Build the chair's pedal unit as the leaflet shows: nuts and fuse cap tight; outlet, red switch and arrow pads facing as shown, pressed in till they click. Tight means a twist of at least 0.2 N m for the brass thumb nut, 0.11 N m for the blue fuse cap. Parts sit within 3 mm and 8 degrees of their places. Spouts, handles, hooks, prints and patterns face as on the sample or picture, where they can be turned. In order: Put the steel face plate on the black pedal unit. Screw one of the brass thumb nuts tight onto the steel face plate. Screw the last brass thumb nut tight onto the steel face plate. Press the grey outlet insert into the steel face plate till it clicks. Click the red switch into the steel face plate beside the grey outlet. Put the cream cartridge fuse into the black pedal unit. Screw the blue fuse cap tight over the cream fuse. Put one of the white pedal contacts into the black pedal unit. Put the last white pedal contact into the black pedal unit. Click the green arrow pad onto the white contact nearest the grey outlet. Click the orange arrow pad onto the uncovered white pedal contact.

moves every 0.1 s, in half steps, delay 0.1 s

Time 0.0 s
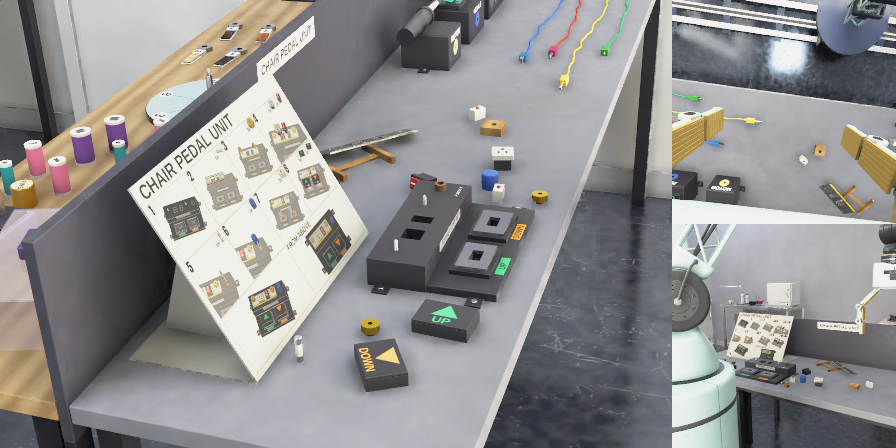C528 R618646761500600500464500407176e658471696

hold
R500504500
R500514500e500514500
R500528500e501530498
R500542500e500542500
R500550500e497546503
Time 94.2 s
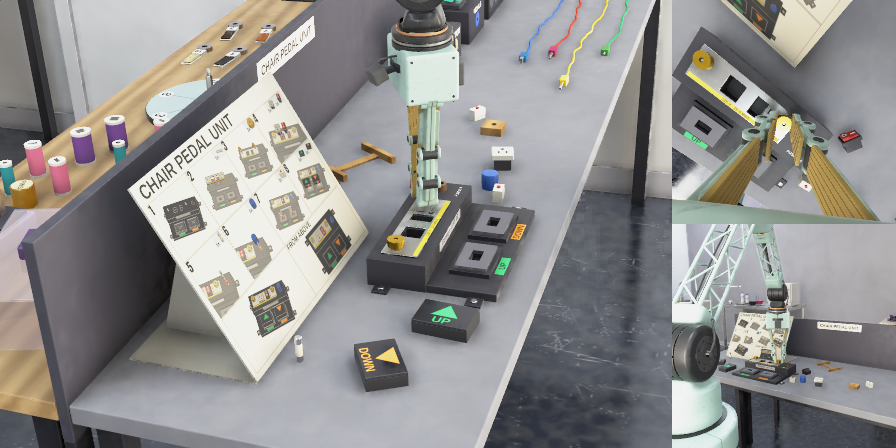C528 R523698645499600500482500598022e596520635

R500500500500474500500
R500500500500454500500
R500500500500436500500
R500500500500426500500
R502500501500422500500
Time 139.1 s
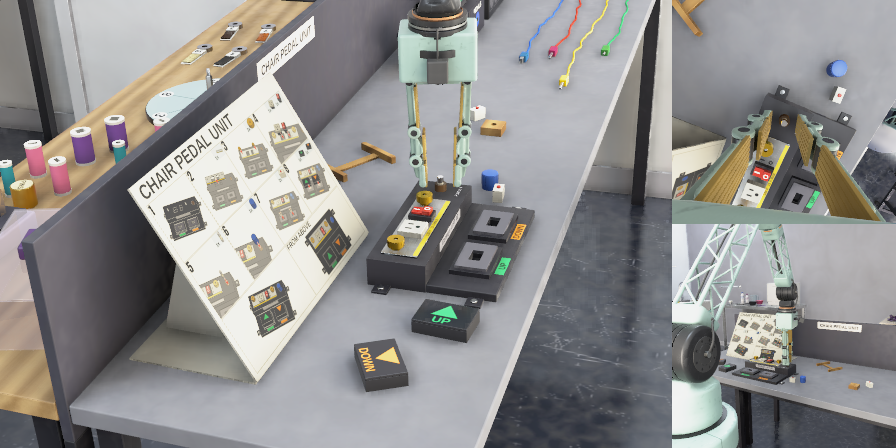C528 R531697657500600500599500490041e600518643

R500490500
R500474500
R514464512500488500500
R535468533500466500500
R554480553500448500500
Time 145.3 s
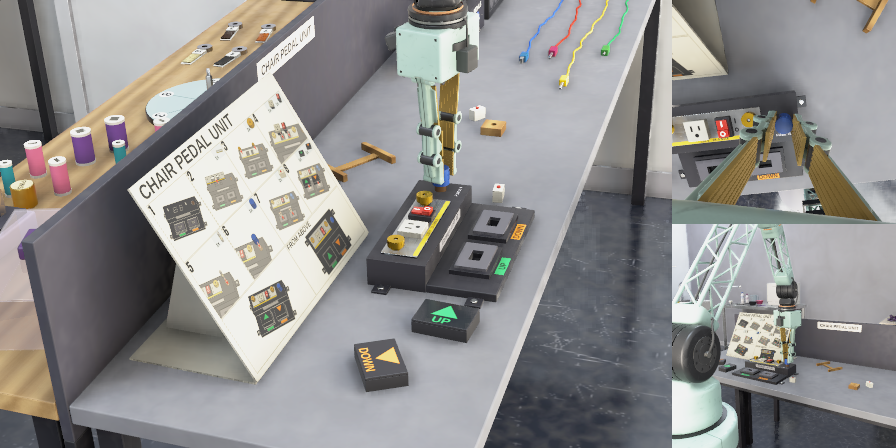C528 R531694658500600500558500581026e601517643

R500506500
hold
hold
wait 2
R500502500
hold
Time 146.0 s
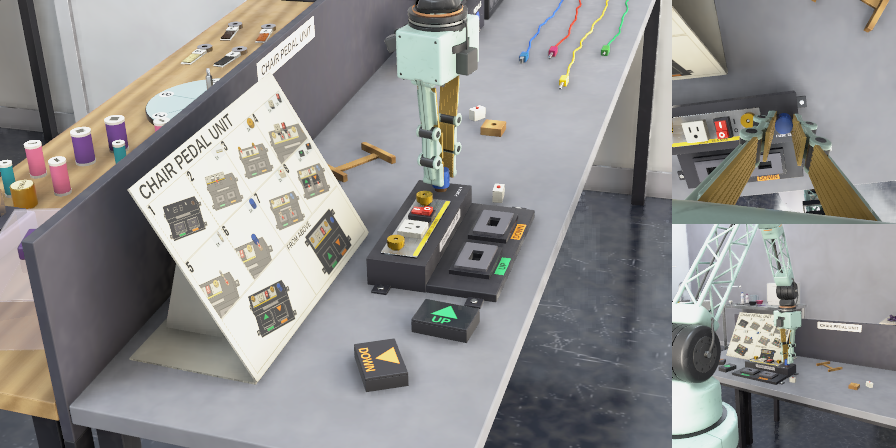C528 R530695658500600500559500581026e601517643

R498504499
hold
hold
R500502500500502500500
R500502500500508500500
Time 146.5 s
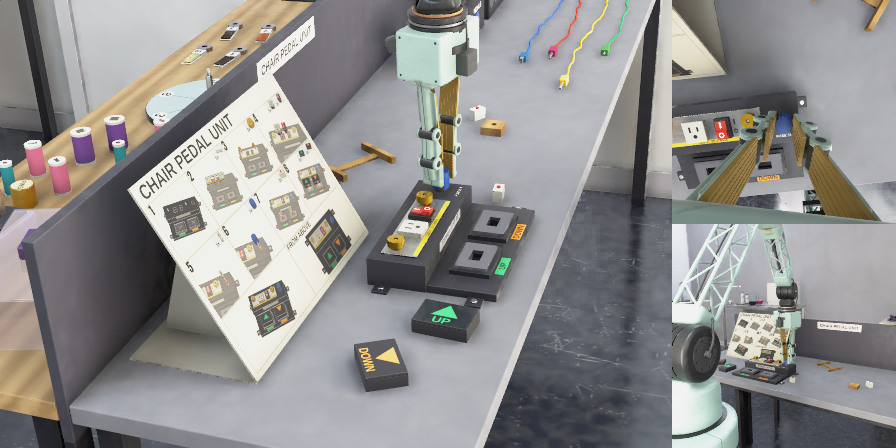C528 R530696658500600500559500581026e600517643

R500502500500526500500
R500502500500546500500
R500502500500564500500
R500502500500576500500
R500502500500578500500
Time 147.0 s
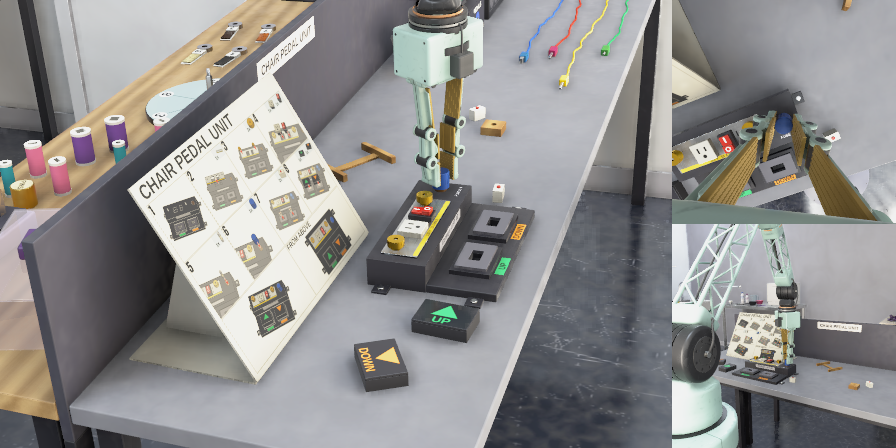C528 R531696658500600500581500558026e600517643

R500502500500578500500
R500502500500580500500
R500502500500580500500
R500502500500580500500
R500502500500578500500
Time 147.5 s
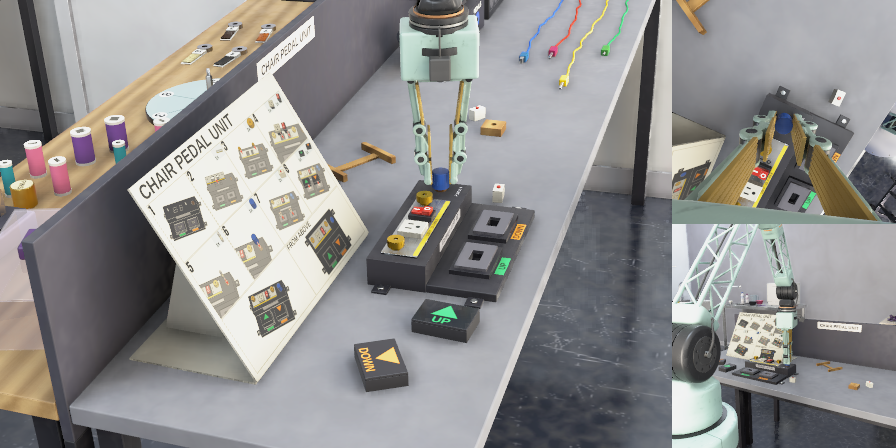C528 R531696658500600500599500486026e601517643

R500502500500578500500
R500502500500580500500
R500502500500580500500
R500502500500578500500
R500502500500578500500
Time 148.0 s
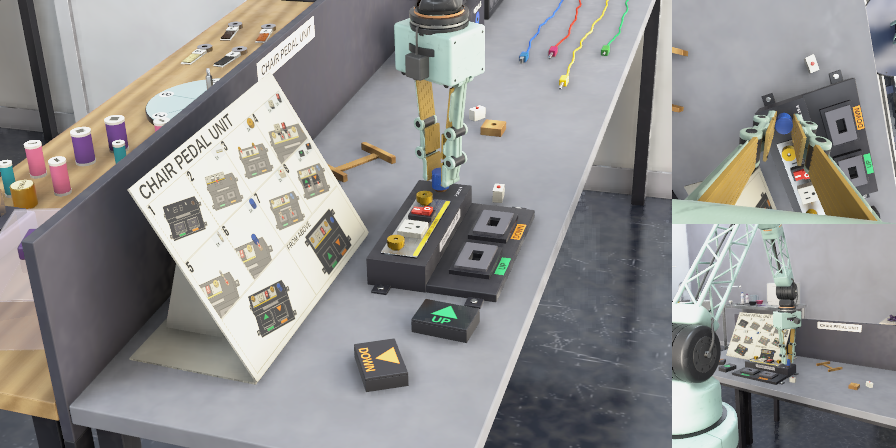C528 R531696658500600500562500422026e601517643

R500502500500580500500
R500502500500580500500
R500502500500580500500
R500502500500578500500
R500502500500578500500
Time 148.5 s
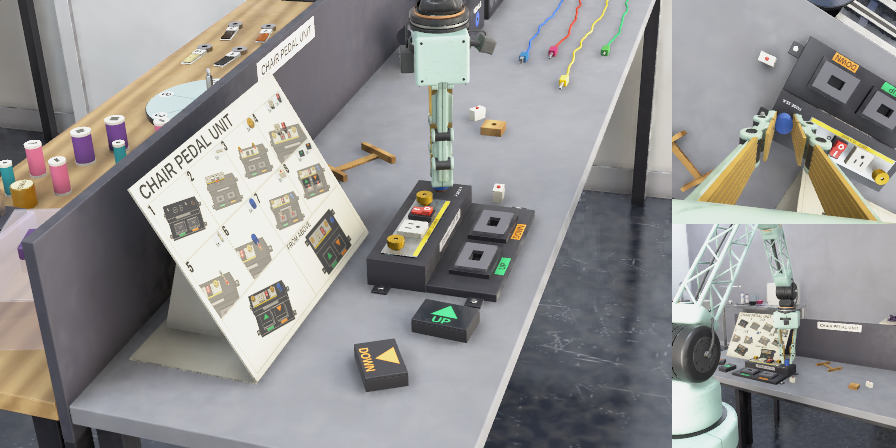C528 R531696657500600500484500401026e601517643

R500502500500580500500
R500502500500580500500
R499502502500578500500
R499502502500578500500
R499502502500580500500
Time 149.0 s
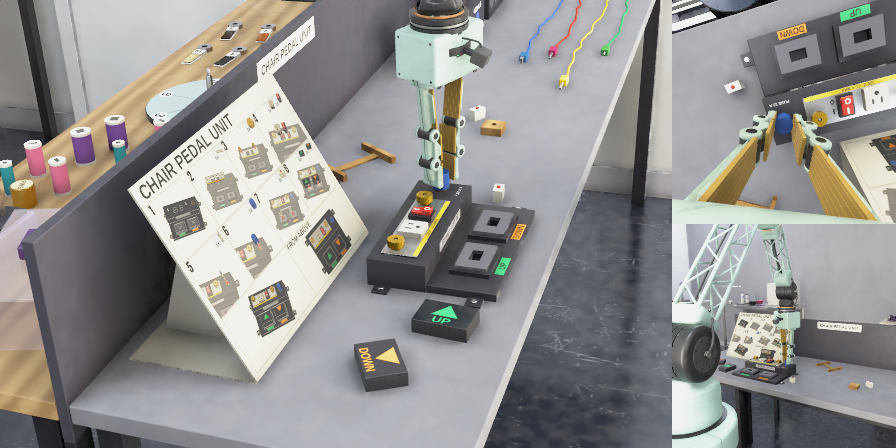C528 R531696657500600500421500439026e600517643

R499502502500580500500
R499502502500578500500
R499502502500578500500
R499502502500580500500
R499502502501580498500
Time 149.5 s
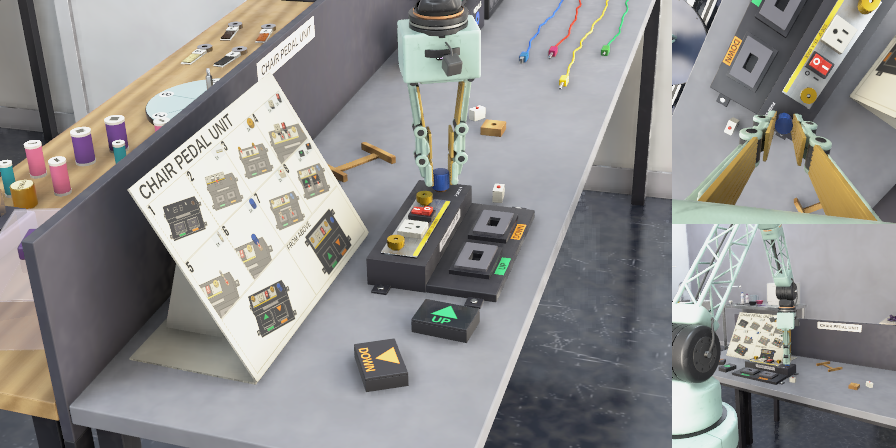C528 R531696657500600500401500511026e600517643

R499502502501578498500
R499502502500578500500
R499502502500580500500
R499502502500580500500
R499502502500580500500
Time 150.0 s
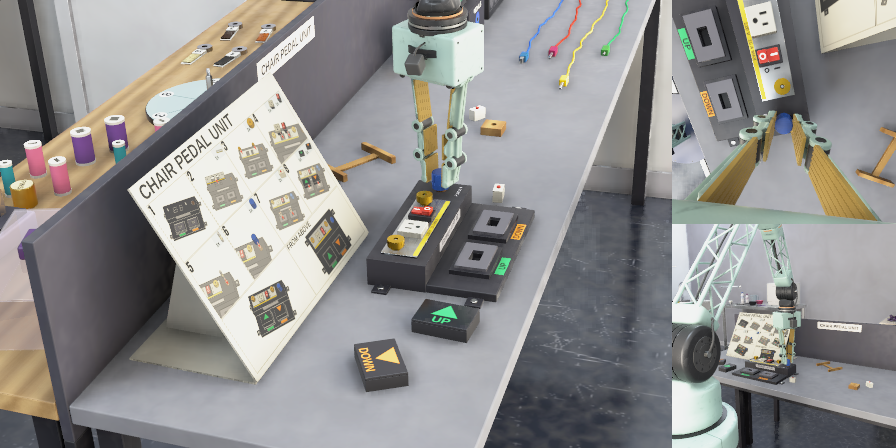C528 R530696657500600500430500571026e600518643

R499502502500578500500
R499502502500574500500
R500502500500550500500
R500502500
hold
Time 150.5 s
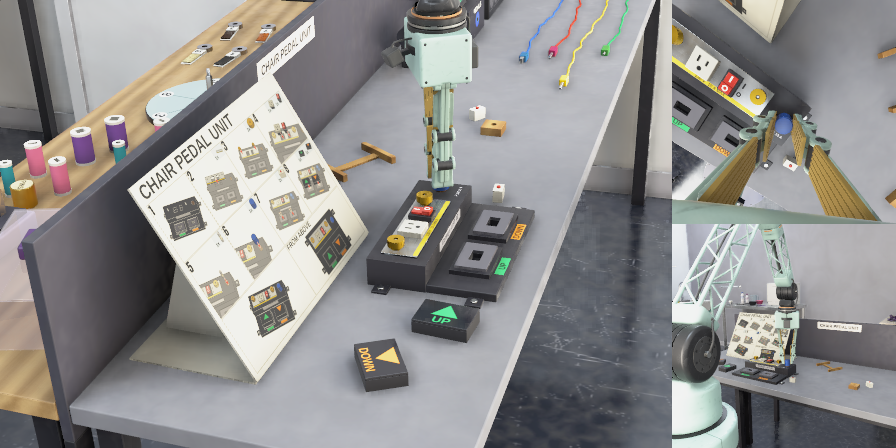C528 R530696657500600500490500599026e600518643

hold
R500502500500496500510
R500502500500490500508
R500502500500472500500
R500500500500454500500
